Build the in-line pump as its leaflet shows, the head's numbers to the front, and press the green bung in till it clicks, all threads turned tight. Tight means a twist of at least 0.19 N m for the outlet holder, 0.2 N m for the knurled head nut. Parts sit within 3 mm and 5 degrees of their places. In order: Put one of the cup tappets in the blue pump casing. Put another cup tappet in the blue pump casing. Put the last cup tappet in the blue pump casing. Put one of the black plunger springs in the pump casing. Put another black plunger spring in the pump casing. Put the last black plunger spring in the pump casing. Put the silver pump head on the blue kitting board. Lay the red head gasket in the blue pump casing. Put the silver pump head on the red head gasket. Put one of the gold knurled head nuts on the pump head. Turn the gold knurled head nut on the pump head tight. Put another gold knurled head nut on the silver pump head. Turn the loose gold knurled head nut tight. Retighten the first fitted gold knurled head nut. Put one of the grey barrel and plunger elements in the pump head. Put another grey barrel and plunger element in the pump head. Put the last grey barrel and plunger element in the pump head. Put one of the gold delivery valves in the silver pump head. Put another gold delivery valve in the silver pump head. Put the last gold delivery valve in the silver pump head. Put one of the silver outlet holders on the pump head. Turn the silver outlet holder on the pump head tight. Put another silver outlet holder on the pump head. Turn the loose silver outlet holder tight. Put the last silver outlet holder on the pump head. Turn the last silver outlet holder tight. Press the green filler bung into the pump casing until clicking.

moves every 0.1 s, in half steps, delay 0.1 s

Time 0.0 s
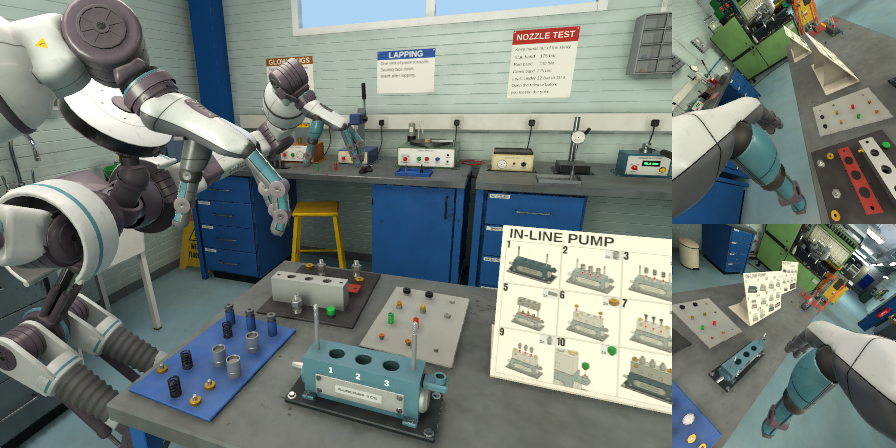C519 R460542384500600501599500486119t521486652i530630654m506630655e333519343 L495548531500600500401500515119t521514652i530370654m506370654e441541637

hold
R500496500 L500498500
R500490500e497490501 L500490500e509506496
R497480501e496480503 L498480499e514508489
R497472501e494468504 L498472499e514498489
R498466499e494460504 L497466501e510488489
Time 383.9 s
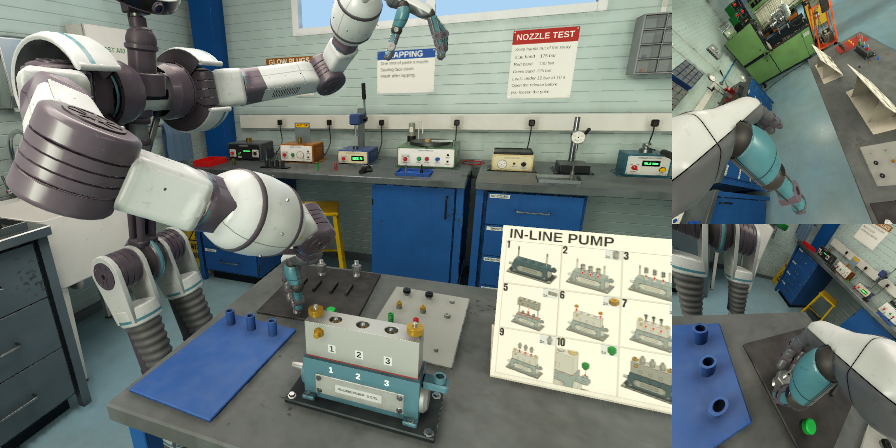C519 R470624476500600500472500596029t522533653i533582655m509582654e419519373 L554478548499600501401499511119t521514652i530370654m506370654e491486640

Rt500504500i500495500m500495500
Rt500505500i500495500m500495500
Rt500501500i500499500m501500500
Rt500506498i500497499m500498499
Rt501513496i499495498m499495497
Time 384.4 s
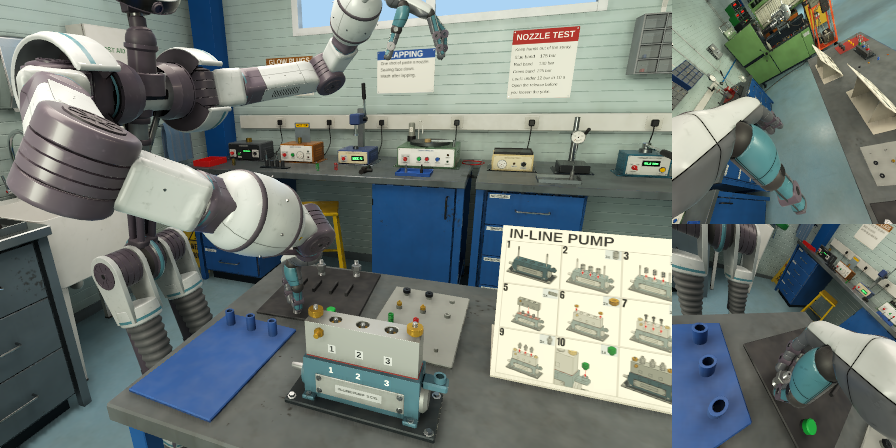C519 R470624476500600500472500596021t522536654i534577655m509578655e419519373 L553478548499600501401499511119t521514652i530370654m506370654e491486640

Rt501517495i499492497m499492496
Rt501511497i499495498m500494498
hold
hold
R502484496
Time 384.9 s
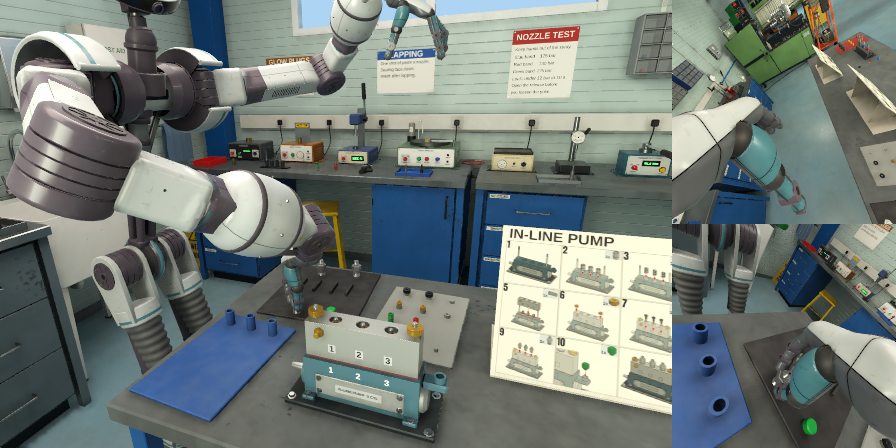C519 R470624476500600500472500596018t522538653i534576654m509577654e419519373 L553478548499600501401499511119t521514652i530370654m506370654e491486640

R508466488
R522452466
R531446444500498500500i499494498e479468483
R540442429t501513496i499493498m499493497e479466483
R546442422t502514496m499492497e479470485
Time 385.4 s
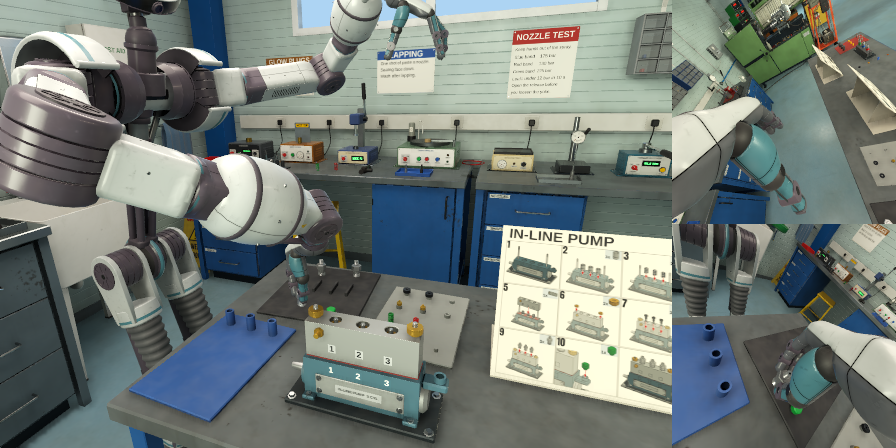C519 R475613467501600500472500596018t522538653i534576654m509577654e416514370 L553478548499600501401499511119t521514652i530370654m506370654e491486640

R548448419t502515496i498492498e484476487
R549448417499498502500e488476489
R549450417t501516496m500492497e492478494
R550450418e497478496
R551450416498498499500e500478500
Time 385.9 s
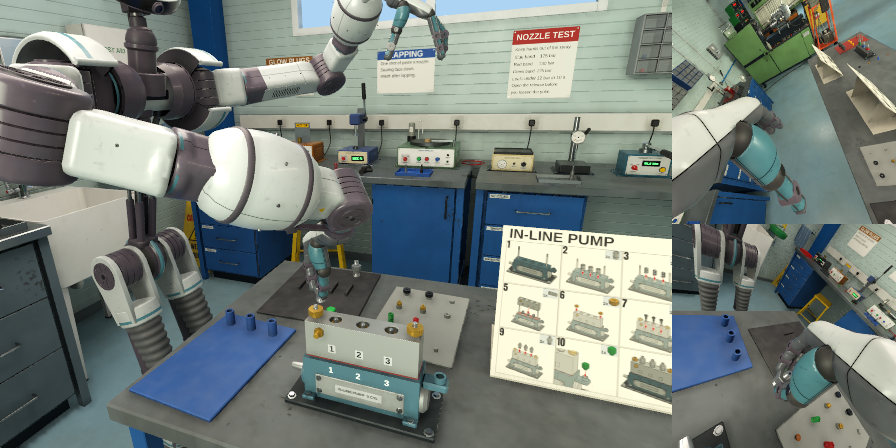C519 R490598443500600501471499596018t522538653i533576654m509577654e411506366 L553478548500600501401499511119t521514652i530370654m506370654e491486640

R547456416e504482502
R549454415e509482504
R550458413e517484506
R550462413497498501500e522486509
R552462414e527488513
